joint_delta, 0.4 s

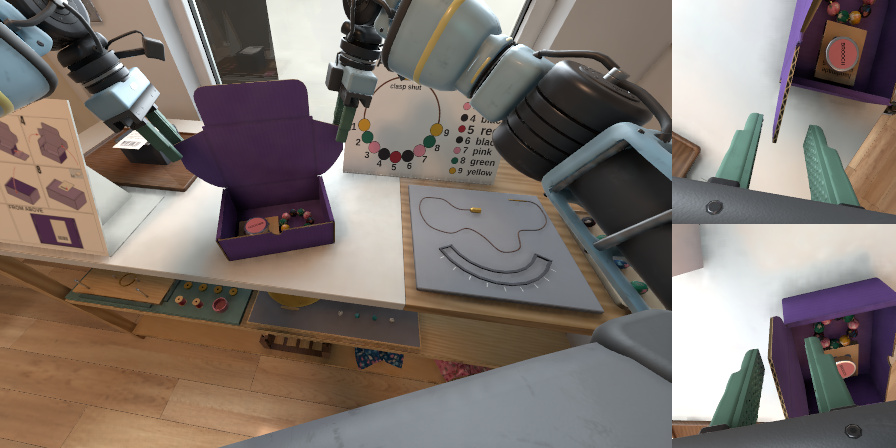R joints 126 15 -75 48 -86 98 -55, 666 -128 1007, 0 24 -97, -100 1 0, 34. L joints 130 23 -88 47 -71 94 -64, 670 191 1007, -2 -31 -95, -100 1 2, 34. Torso joints 362. Base. Head -13 49. Camera 206 -17 1260, 64 -14 -76, -22 -98 0

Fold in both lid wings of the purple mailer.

R499504500508498497503469 L500502501503499497500469 B500500500
